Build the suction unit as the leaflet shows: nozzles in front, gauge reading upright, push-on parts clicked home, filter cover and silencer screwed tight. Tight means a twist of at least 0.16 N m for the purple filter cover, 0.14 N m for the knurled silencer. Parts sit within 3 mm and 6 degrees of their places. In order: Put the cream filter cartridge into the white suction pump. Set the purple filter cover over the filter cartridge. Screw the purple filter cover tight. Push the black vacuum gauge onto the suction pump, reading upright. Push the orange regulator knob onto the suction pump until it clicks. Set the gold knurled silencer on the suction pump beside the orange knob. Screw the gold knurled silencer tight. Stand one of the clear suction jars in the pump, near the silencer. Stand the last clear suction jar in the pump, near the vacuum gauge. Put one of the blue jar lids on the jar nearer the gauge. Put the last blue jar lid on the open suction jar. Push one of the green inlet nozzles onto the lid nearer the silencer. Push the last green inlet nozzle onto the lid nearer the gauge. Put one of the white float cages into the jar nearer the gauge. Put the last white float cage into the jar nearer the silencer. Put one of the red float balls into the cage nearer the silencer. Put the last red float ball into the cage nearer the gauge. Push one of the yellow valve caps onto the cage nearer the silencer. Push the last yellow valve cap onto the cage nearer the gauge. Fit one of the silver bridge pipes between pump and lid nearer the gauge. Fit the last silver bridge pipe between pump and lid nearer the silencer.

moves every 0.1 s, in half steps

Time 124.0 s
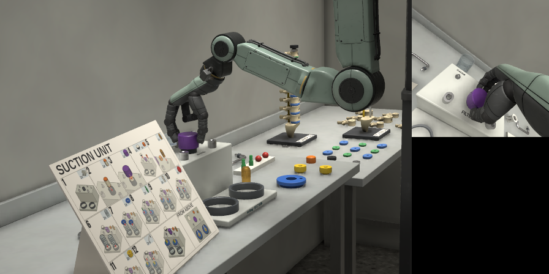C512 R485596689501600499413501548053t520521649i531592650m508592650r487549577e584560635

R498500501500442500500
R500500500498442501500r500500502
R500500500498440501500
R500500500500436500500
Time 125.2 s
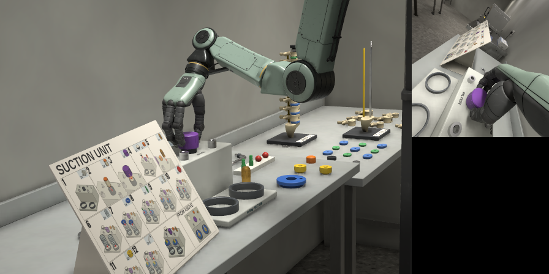C512 R485596689501600499435500424053t520521649i531592650m508592650r487549580e560558656

hold
hold
Rm500499500
R498500501500502500500t500504500i500496500m500496500
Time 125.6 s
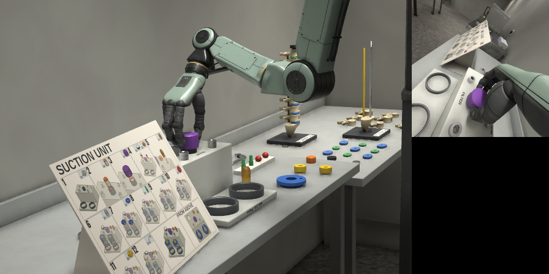C512 R485596689501600499434500425052t520521649i531592650m508591650r487549580e559558656

R500500500500512500500t500505500i500495500m500495500
R502500499502544499500t499500500i500495500m500495500
R502500499502578499500t502519496i499491498m500492497r500500499
R502500499501586502500t504538489i498482496m500484494r500500496
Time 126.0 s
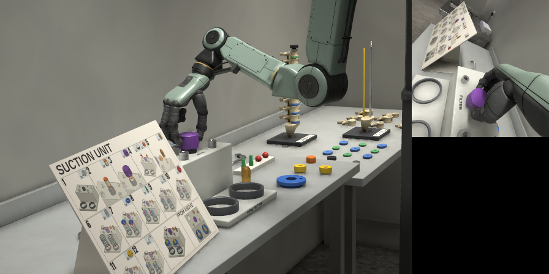C512 R485597689502600499410501457045t519523648i531588650m508587649r487549579e566560650

R503500497501580502500t506548482i497477494m499479492
R502498499502576499500t506543486i498479495m500482494r500500496
R500498497502570499500t506541487m500481494r500500497
R500498497503564500500t505536490i498481496m500483495r500500497
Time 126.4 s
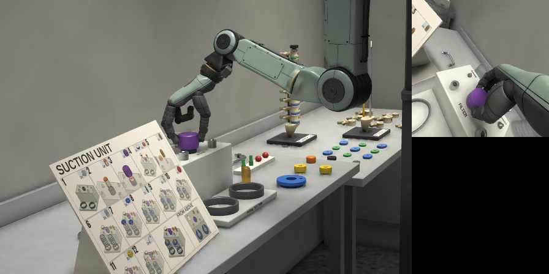C512 R485597689502600499401502511044t518525648i532588650m508587649r487549574e577561639

R500498497503560500500t505529492i498485497m500487496r500501497
R500498497503560500500t504521495i498489498m500490497r500501497
R500500497503558500500t504513498i498493499m500494499r500501497
R499500498500556500500t503510499i498494499m500496499r500501497
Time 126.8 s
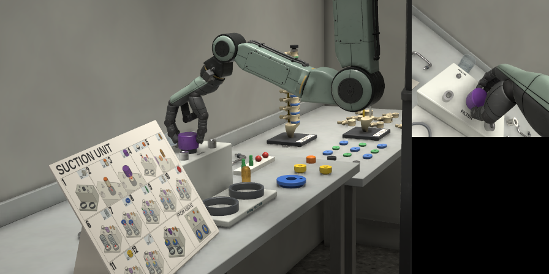C512 R485597689501600500413501549045t519524649i531589650m508587650r487550570e584560635

R500498497500556500500t503510499r500501497
R500500497502558499500t503514498i499493499m500494499r500501498
R499500498502560499500t503520496i499489498m500491497r500501499
R497500497502562499500t503523495i499488498m500490497
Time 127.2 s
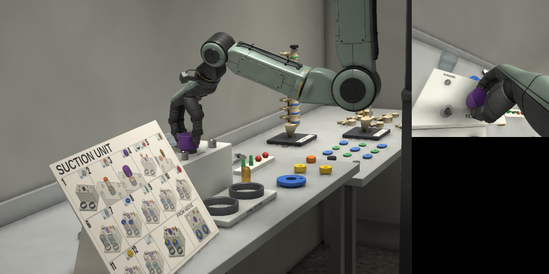C512 R485597689501600499447501585045t520524649i531589650m508587650r487551568e583561636

R497500497502562499500
R499500498502568499500i498488498
R499500498500574497500t504522495
R497500497500574497500
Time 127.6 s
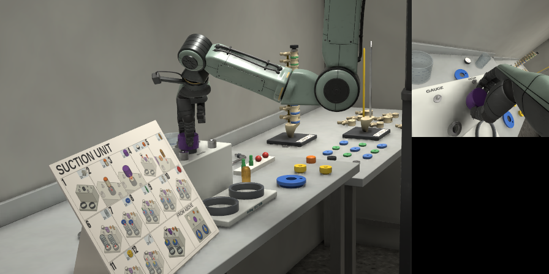C512 R485597689501600499498501600045t520524649i531589650m508587650r487551567e573561640

R497500500500562497500
R497498500500546497500
R499498498500524500500
R499500498500508500500
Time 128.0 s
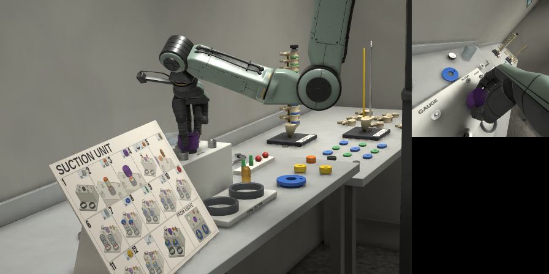C512 R485597689500600500526500597045t520524649i531589650m508587650r487551567e563560642

hold
hold
R497498500499496498500t502515497i499491498m500493498
R497498500499492498500t500504500i500497500m500498500
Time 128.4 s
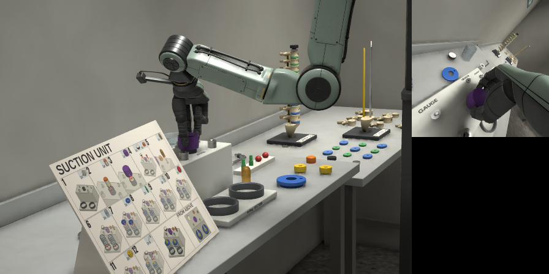C512 R485597689501600499525500597045t520524649i531589650m507587650r487551567e563560642

R499500498500482500500t500499500i500501500m500501500
R500500500500468500500
R500500500500446500500t500499500i500501500m500501500
R500500500498428501500
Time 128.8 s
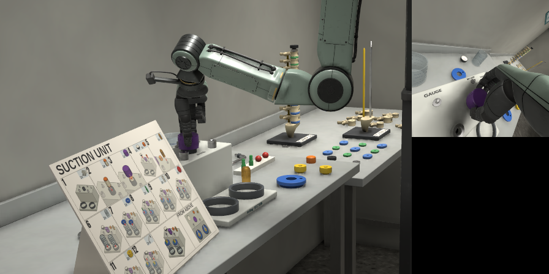C512 R485597689502600499492501600049t520522649i531591650m507590650r487551567e570561641

R500500500498424501500t500498500i500502500m500502500
R500500500500430503500
R500500500500434503500i500501500
R500500500498438501500r500499502
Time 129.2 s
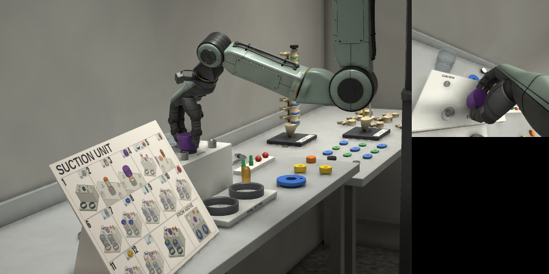C512 R485597689502600499447502585053t520520649i531593650m507591650r487551567e582561637

R501500502498442501500i500499500m501501500r500499506
R503500500500444503500r500497508
R500500500500444503500r500498508
R500502500500444500500
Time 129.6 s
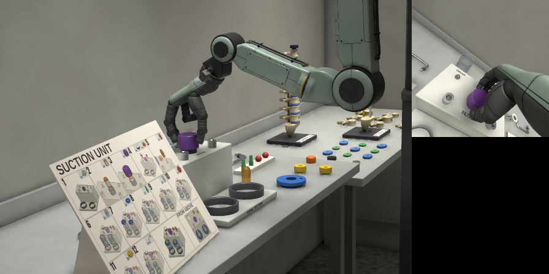C512 R485596689501600500413501549053t520520649i531592650m508592650r487548577e584560635

R501502502500444500500r500500503
R501500502498442501500r500500502
R498498501498440501500
R500500500499438498500r500500501
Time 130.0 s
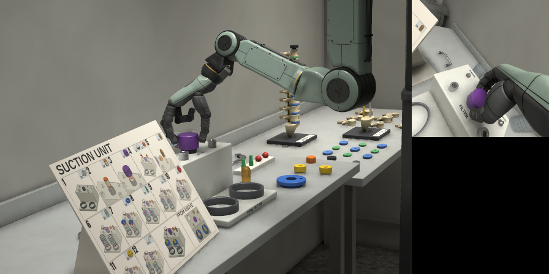C512 R485597689501600500401501512053t520520649i531592650m508592650r487548579e579561637

R498500501499432498500
R498502501499426498500
R498500501497420500500
R500500500497414500500
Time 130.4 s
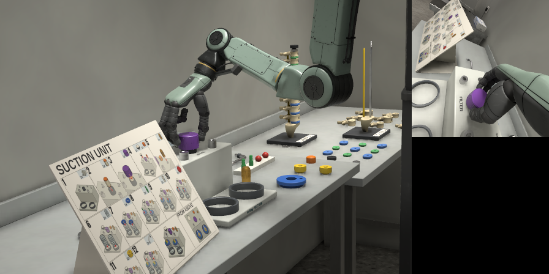C512 R485597689501600500410501457053t520520649i531592650m508592650r487548580e568560647

R500500500499414498500t499501500
R500500500499446498500
R500500500499482498500
R502500499
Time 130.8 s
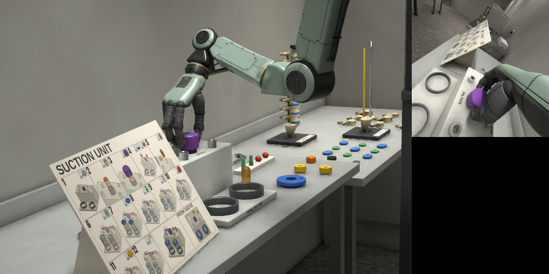C512 R485597689501600500435500424053t519520649i531592650m508592650r487548580e560558656

hold
hold
hold
R500500500500502500500t500504500i500496500m500496500
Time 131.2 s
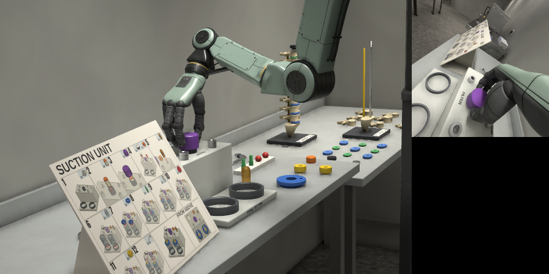C512 R485597689501600499434500425053t519520649i531592650m508592650r487548580e560558656

R500500500500506500500t500505500i500494500m500494500
R500500500500510500500t501500500i500494500m500494500
R502500499500516500500t501507499i499497499m500498499
R502500499502546499500t502519496i499492498m500493497r500500497
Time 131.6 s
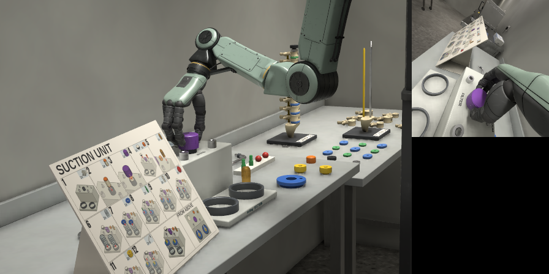C512 R485597689501600499429500430048t519521649i531588650m508588651r487548580e561559655

R500500500502578499500t503531493i498488497m499488496r500500496
R502500499501586502500t503532492i498486497m499487496
R502498499501580502500t503532492i498484497m499486496r500500497
R499498498503576500500r500500497
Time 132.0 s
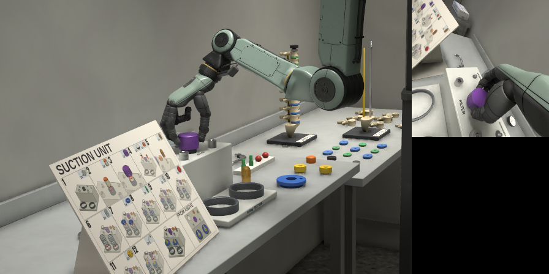C512 R485597689502600499401501490045t519524649i531588650m507588650r487548575e573561642

R499498498503568500500r500500497
R500498500501562502500r500501497
R500498500503560500500r500501497
R500498500502558499500
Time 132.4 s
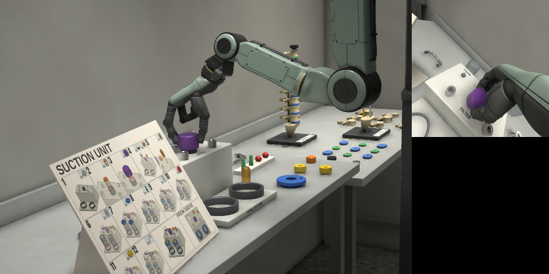C512 R485597689501600499407501537045t519524649i531588650m507588650r487549571e582561635

R500500500502556499500t503530493i498485497r500501497
R500498500502556499500
R502498499500556500500t503529493i499486497m500487496r500501498
R500500500500550500500t503527493r500502499
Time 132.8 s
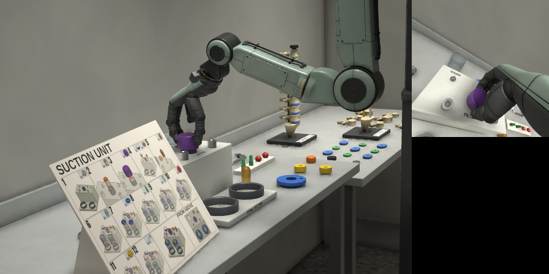C512 R485597689501600499431501572045t518524649i531587650m508588650r487551568e585560635

R500498500502542499500t503526494i499487497m500488496
R500498500502540499500
R500498500500538500500t505525494
R502498499500538500500
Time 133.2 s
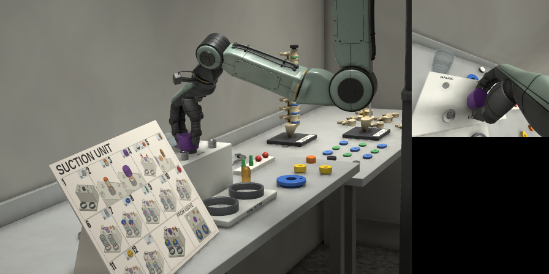C512 R485597689500600499455501589045t516524648i532587650m509589650r487552568e582561637

R503498500500538497500
R500500500500494500500
Rt508525494m499486496
hold
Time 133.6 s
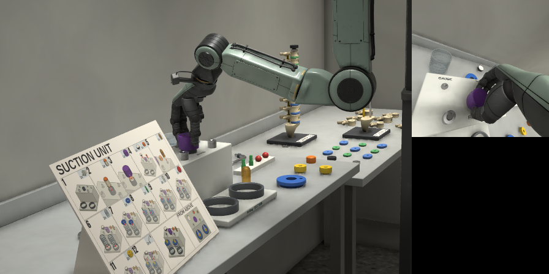C512 R485597689500600500456500590045t519524648i532588650m508588650r487552568e582561638

hold
hold
R499496498500502500500t505530493i497485497m500486496
R500496500500508500500t505531492m500485496
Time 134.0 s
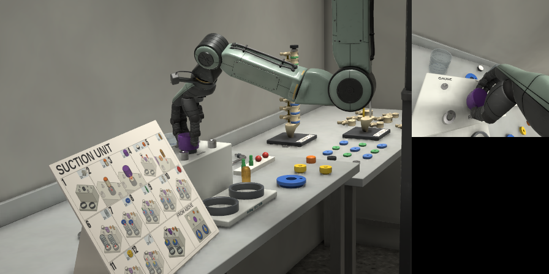C512 R485597689500600499457501590045t519524649i531588650m508588650r487552568e581561638

R500496500500520500500t505531492i497484497
R499496498500532500500
R500496500500538500500
R503496500502540499500t511529493i498487497
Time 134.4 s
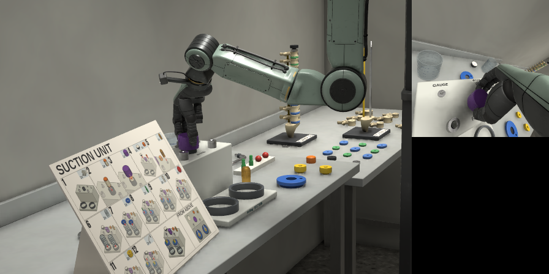C512 R484597689500600500475500597044t512524648i532586650m509589650r487552568e577561639

R503500500500494500500t514527494m498485495
Rt516527494m498484495
hold
hold
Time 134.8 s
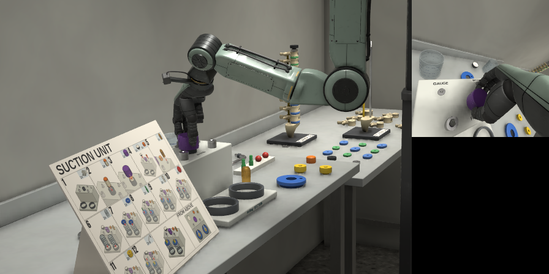C512 R485597689500600500471500596044t517524648i532587650m507588650r487552568e578561639

hold
R499498498t508521496i497490498m500490497
Rt503507499i499497499m500496499
R499496498t500499500i500501500m501500500
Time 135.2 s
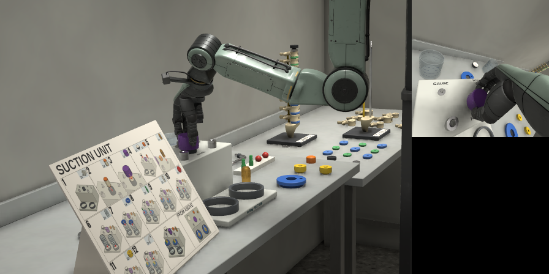C512 R485597689500600500471500596046t517523648i532587650m507589650r487552568e578561639

Rm500501500
R500494500t500499500
R500492500i500501500
R500478500t500497500i500503500m500502500
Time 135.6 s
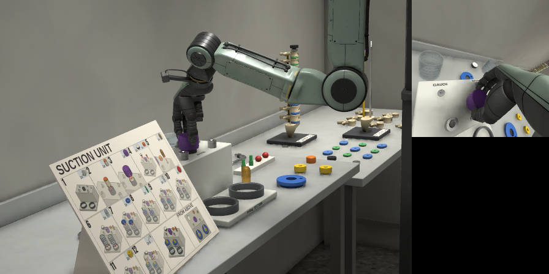C512 R485596689500600500472500596049t516522649i532589650m507591650r487552568e578561639

R498460501t501494500i499507500m500506500r500498503
R493448514500498500500t502493500i499507500m501507499r500497507
R485450531t502497500i499504500m501504499r500497508
R473470557500496500500m501500500r500499507
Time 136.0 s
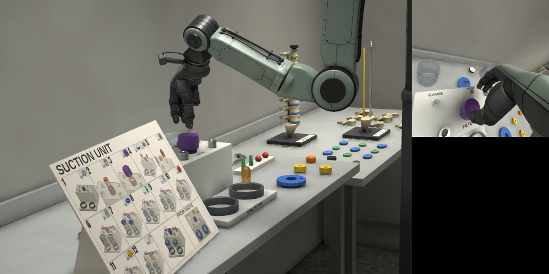C512 R482585693499600500471500596062t518516649i531596650m508597650r487549575e572561641

R463498579t501501500r500500505
R458520589500496500500m500499500r500500503
R457534592502494499500
R459542590503494500500
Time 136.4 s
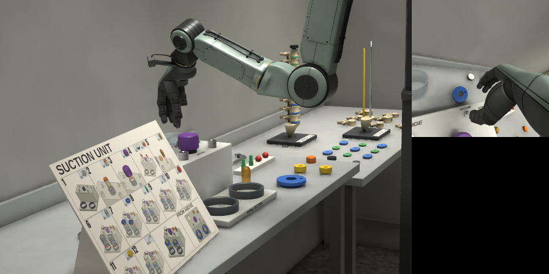C512 R474589711500600499468501595060t519516649i531596650m508596650r487549579e560559647

R459546588501494502500r500500501
R458550586501496502500
R458550586503496500500
R459552585501494502500
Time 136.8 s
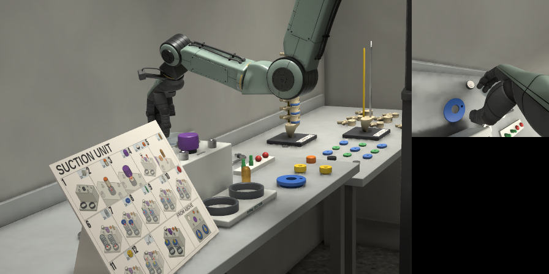C512 R465599730501600499464501593060t519516649i531596650m508596650r487549580e550556657

R461554583503494503500
R464554578503496503500
R466554571503496500500
R471554559503496500500
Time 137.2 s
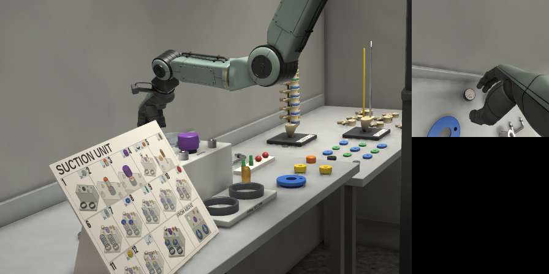C512 R456612749501600499460501592060t519516649i531596650m508596650r487549580e539549669

R477552546503496503500
R480552541
R486550530501498502500
R492546518501496502500
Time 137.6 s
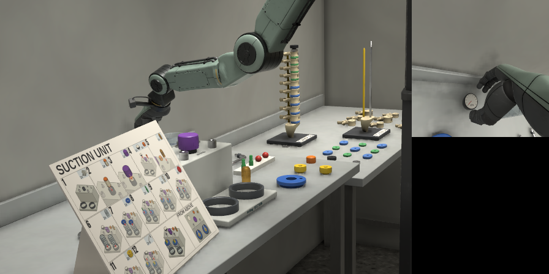C512 R452623757501600499458501591060t519516649i531596650m508596650r487549580e532542678

R495534507
hold
hold
hold
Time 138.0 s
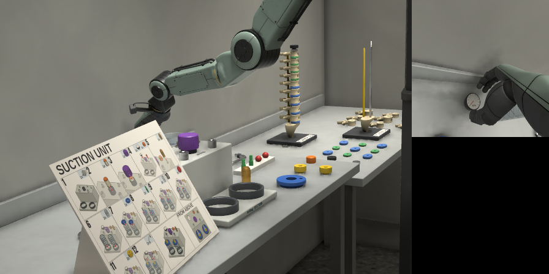C512 R451626758500600500457500590060t519516649i531596650m508596650r487549580e530540680

hold
hold
hold
hold
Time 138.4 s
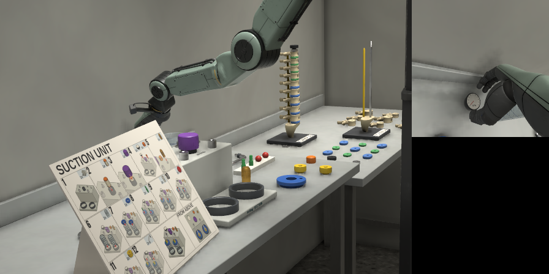C512 R451626758500600500457500590060t519516649i531596650m508596650r487549580e530540679

R499510498
R497522497
R496530498
R499532498500498500500
